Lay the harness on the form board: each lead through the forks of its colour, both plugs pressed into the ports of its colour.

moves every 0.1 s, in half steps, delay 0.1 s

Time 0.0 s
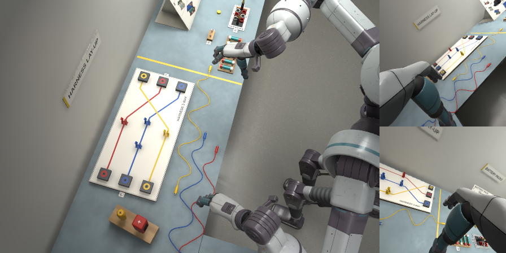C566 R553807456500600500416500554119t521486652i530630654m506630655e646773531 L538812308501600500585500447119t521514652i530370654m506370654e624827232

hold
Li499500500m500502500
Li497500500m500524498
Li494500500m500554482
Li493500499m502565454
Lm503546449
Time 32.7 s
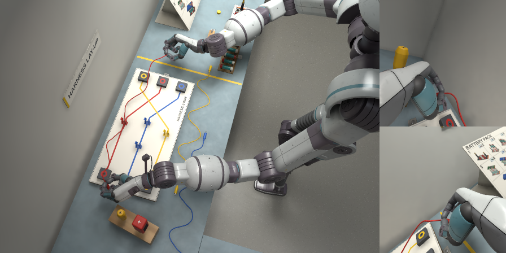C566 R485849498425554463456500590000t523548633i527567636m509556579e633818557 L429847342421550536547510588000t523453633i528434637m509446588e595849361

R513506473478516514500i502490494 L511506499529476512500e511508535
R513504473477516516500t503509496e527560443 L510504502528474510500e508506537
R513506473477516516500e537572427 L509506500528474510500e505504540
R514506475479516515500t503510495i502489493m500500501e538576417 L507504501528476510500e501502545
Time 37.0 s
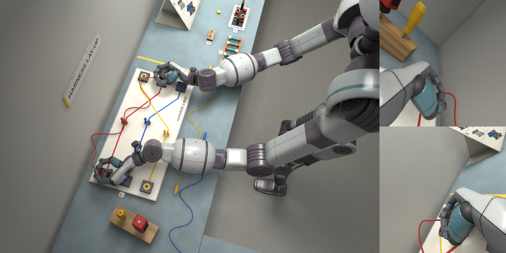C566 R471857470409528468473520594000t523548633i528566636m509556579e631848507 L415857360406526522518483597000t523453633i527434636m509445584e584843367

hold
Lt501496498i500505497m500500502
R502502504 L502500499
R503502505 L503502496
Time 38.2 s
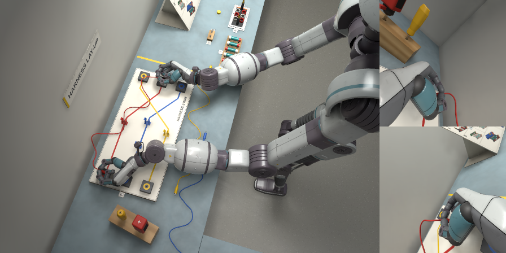C566 R474857472409528468473520594000t523548633i528566636m509556579e634849508 L418858360406526522518483597000t523453633i528434636m509445586e587845366

R516506510 L509500495
R515504512 L509500495t502492496i502508495m500499498
R515502512 L508500498
R514502511e510500515 L506500499t502491496i502509495m500499498
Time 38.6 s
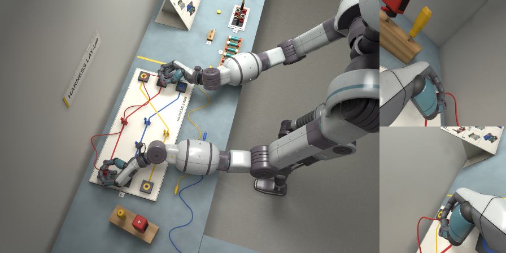C566 R477857472409527468473520594000t523548633i528566637m509556579e636849509 L420858359406526522518482597000t523453633i528434636m509445583e589846366

R512502510 Li502510494m500500497
hold
L500498500
hold
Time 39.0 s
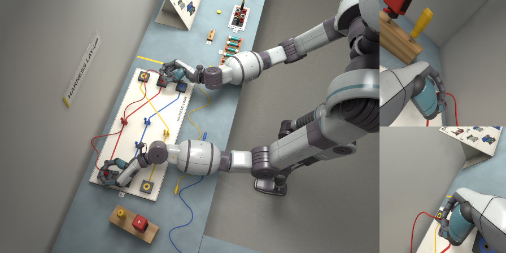C566 R478857473409527468473520594000t523548634i528566637m509556579e638849511 L421858359406526522518483597000t524453633i530435636m509445580e590846365

hold
hold
hold
hold
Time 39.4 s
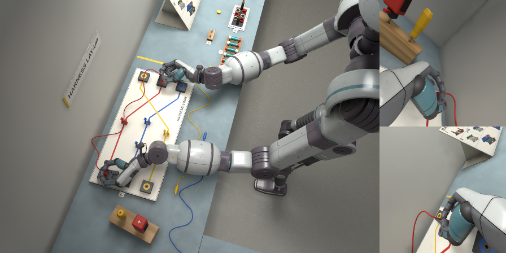C566 R478857473409527468473520594000t523548634i528566637m509556579e638849511 L421858359406526522518483597000t524453633i531435636m509445579e590846365

hold
hold
hold
hold
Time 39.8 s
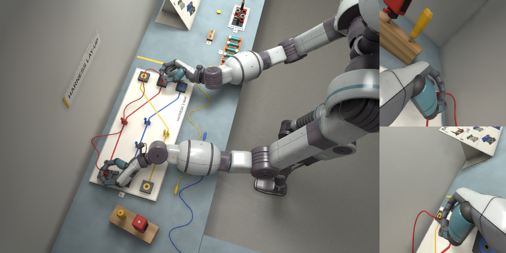C566 R478857473409527468473520594000t523548634i528566637m509556579e638849511 L421858359406526522518483597000t524453633i531435636m509445579e590846365

hold
hold
hold
hold
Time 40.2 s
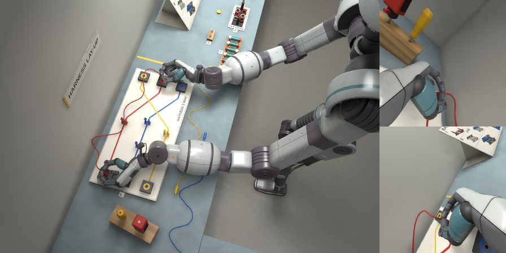C566 R478857473409527468473520594000t523548634i528566637m509556579e638849511 L421858359406526522518483597000t524453633i531435636m509445579e590846365

hold
hold
hold
hold
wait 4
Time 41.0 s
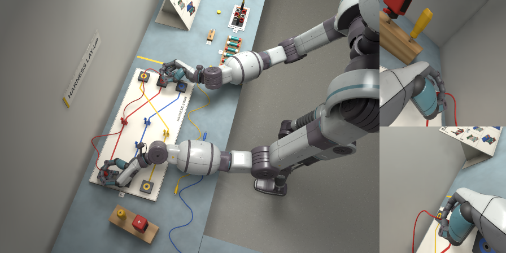C566 R478857473409527468473520594000t523548634i528566637m509556579e638849511 L421858359406526522518483597000t524453633i531435636m509445579e590846365

hold
hold
hold
hold
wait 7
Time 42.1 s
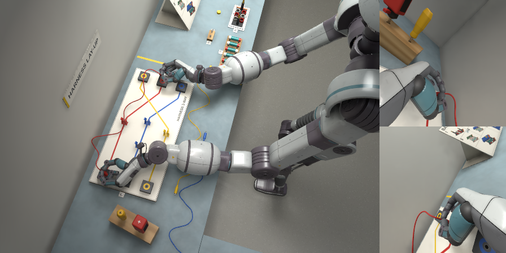C566 R478856473409527468473520594000t523548634i528566637m509556579e638849511 L421858359406526522518483597000t524453633i531435636m509445579e590846365

hold
hold
hold
hold
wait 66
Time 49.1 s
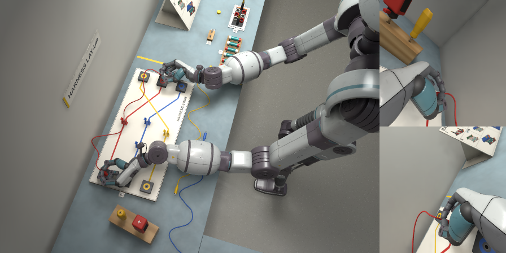C566 R478856473409527468473520594000t523548634i528566637m509556579e638849511 L421858359406526522518483597000t524453633i531435636m509445579e590846365

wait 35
L500498500
L500494500
L500494500
L501494502
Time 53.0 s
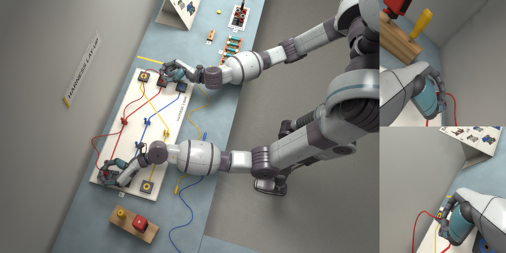C566 R478856473409527468473520594000t523548634i528566637m509556579e638849511 L421857359406526522518483597000t524453633i531435636m509445579e590846365

hold
hold
hold
hold
hold
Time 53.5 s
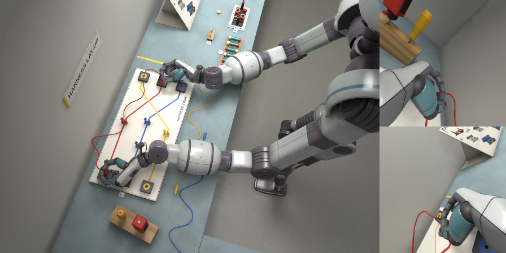C566 R478856473409527468473520594000t523548634i528566637m509556579e638849511 L421857359406526522518483597000t524453633i531435636m509445579e590846365

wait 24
L488502506
L477502512e475488508
L471502517e472484510
L476506515e476486510
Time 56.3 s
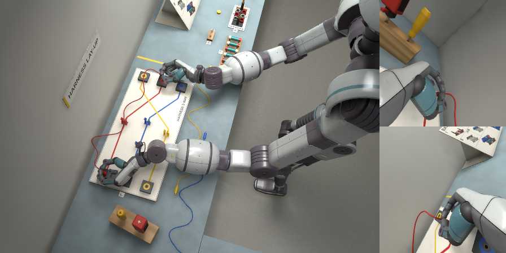C566 R478856473409527468473520594000t523548634i528566637m509556579e638849511 L419857360406526523518482597000t524453633i531435636m509445579e588845366

L486508512e485492510
L496506505e496498505
L502508499e502502499
L503506496
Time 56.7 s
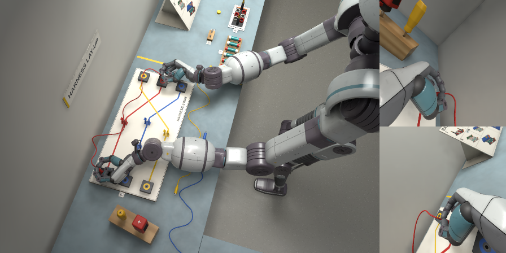C566 R478856473409527468473520594000t523548634i528566637m509556579e638849511 L415858362406526522518483597000t524453633i531435636m509445579e584843368

L505508497
L505504497t502491495m500499499
L507504496t502489495i499510494
L508504494t502488494i499511493
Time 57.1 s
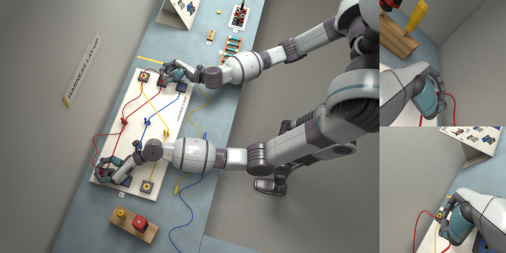C566 R478856473409527468473520594000t523548634i528566637m509556579e638849511 L416859362406526523518483597000t524453633i531435636m509444579e585844368

L510504493t503486492i501513491
L511504490t503483491i501515489
L511504487t503481490i501517488
L513508486t504480488i503519486
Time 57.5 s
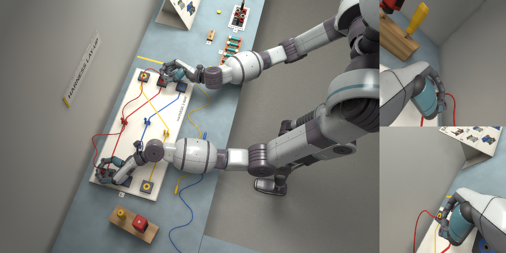C566 R478856473409527468473520594000t523548634i528566637m509556579e638849511 L417858361406526523518483597000t523453634i528435636m509444579e586844367

L514508488i504519486
L514510488
L511510490499498498500
hold
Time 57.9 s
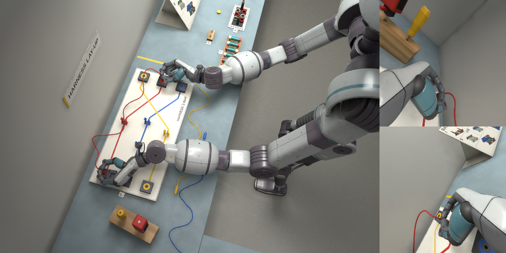C566 R478857474409527468473521594000t523547634i528566637m509556579e638849511 L419857359406525523519483597000t523453634i528435637m509444579e588845366

L506512495
hold
hold
hold
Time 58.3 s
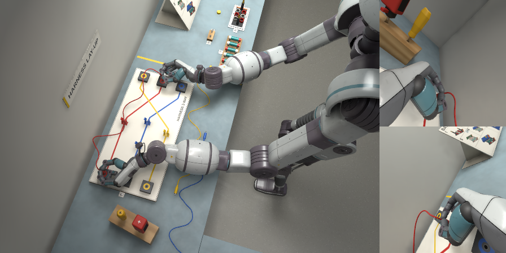C566 R478857473409527468473521594000t523548634i528566637m509556579e638849511 L419857358406525522518483597000t523453634i528435637m509444579e588846366

hold
hold
hold
hold
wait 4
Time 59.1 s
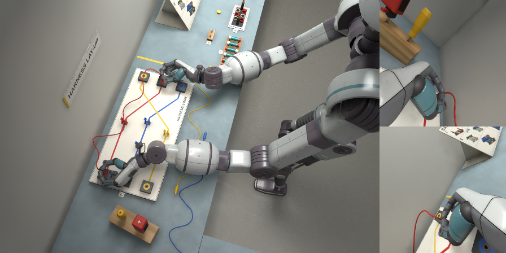C566 R478857474409527468473520594000t523548634i528566637m509556579e638849511 L419857358406525522518483597000t523453634i528435637m509444579e588846366

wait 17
R501504502
hold
hold
hold
hold
hold
hold
hold
hold
hold
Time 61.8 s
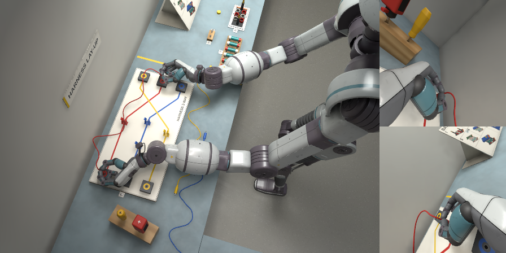C566 R478857473409527468473520594000t523548634i528566637m509556579e638849511 L419857358406525522518483597000t523453634i528435637m509444579e588846366

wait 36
R502508504t505522486i504479485 L504514495t505477487i505521485
R502512504t505524486i504478484 L503520496t505476486i505522483
R499522503t505524485 L501526497
R498532501e509512478 L498532496t505475485
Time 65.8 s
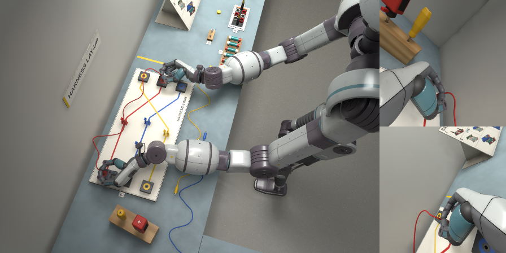C566 R478857474409527468473520594000t523548634i528566637m509556579e638849511 L419857358406525522518483597000t523453634i528435637m509444579e588845366

R496538502e513516469 L498540496
R496542502e513516469 L497546495
R496536509e511510486 L503544492
R499538512 L506546490
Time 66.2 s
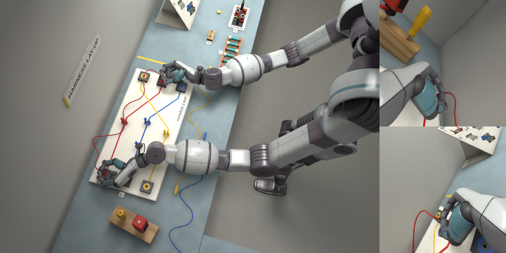C566 R478858473409526468473520594000t524547633i528565636m509556579e639851506 L419858358405524522518483597000t524454634i528435637m509444579e587844367

R503538510 L510546493
R505536506 L512538501
R503536501 L506536512
R499536498 L499536516
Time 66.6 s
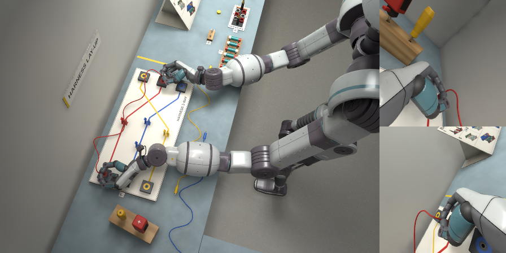C566 R479859473409526468472520594000t524546633i529565636m509556579e640851505 L420859356405525522518483597000t529453634i528434637m509444579e588845366

R496536500 L496536513
R495532503 L496532505
R496518505 L496520502e506504490
R496506505 L499506503e508504489
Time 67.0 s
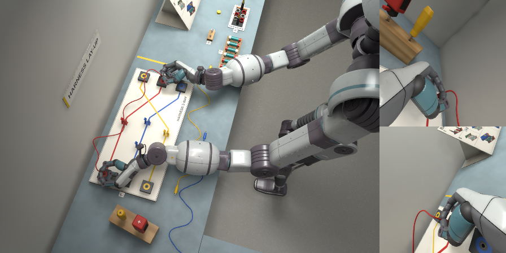C566 R479859473409526468473520594000t524546633i529565636m509556579e640852505 L420859358406525522518484597000t529453634i528434637m509444579e587845366

R498502505 L499502503
hold
R498504505
hold
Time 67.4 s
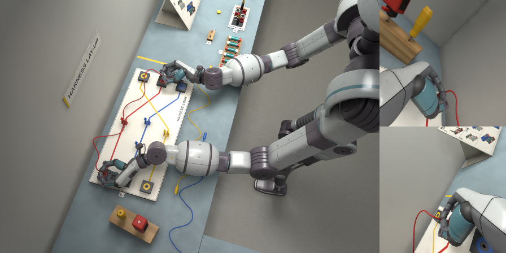C566 R479858473409527468473521594000t523547634i528565636m509556579e640852506 L420859358406526522518483597000t527453634i528434637m509444579e588846365

hold
Lt502478487i505521484
R502506504 Lt502476485i505523482
Rt505522487i504482486m500499501 Lt502479487i505520485m500501501
Rt503509494i501495493m500499506 Lt500492494i502506492m500501506
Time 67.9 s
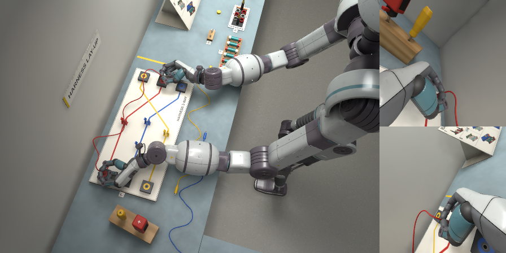C566 R478858473409527468473520594000t523547634i528565636m509556579e640852505 L420858358406525522518483597000t526453634i527434637m509444579e588846365

Rt502494499i499511498m500500507 Lt499507498i499490497m500503510
Rt501487502i498516500m500499507 Lt499513501i498485499m500500509
Rt502486503i498516501m500500504 Lt499514502i498484500m500499508
Rt500492501i499508501m500500507 Li499492501m500499505
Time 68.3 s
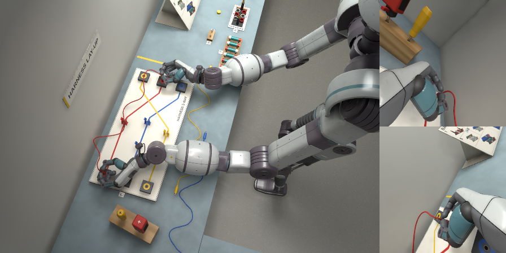C566 R478857474409527468473520594003t524542633i527574634m509555586e640852506 L419858358406525522518483597002t524458632i527426634m509446588e588846365

Rt500498499m500500506 Lt500502500
Ri500499500
Rt500501499 Li500501500
hold
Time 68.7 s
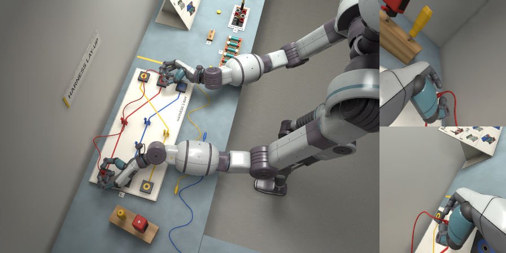C566 R478858474409527468473520594014t524534633i526582635m509555593e640852506 L419859358406526522518483597014t524466633i526418635m509445593e588846365

hold
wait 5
R502506499 L502508499
hold
R503506501
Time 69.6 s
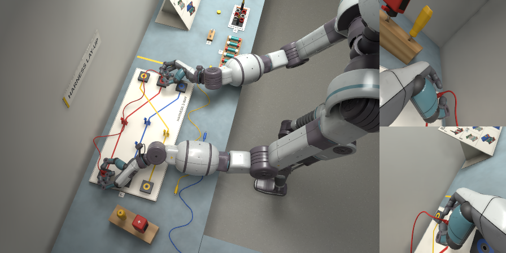C566 R478858474409528468473520594013t524535633i526582635m509555593e640852506 L420859358406526522518483597014t524466633i526418635m509445593e588846365

hold
R500504500
hold
R503500501 L503502501
R508496503 L508496498
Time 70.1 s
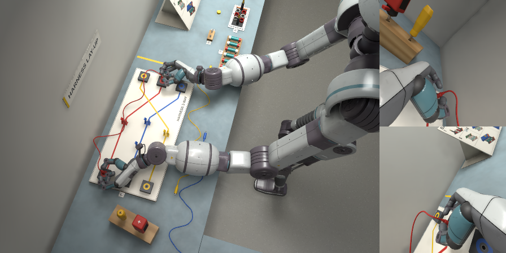C566 R478859474409528468473520594013t524535633i526582635m509555593e641852505 L420860358406526522518483597014t524466633i526418635m509445593e588846365

R515488503 L516490496
R525480505502498499500e515498521 L528480492499502498500
R530472500505496497500e516494530 L537474488495502494500
R531472491512492494500e512492537 L543470482489504488500
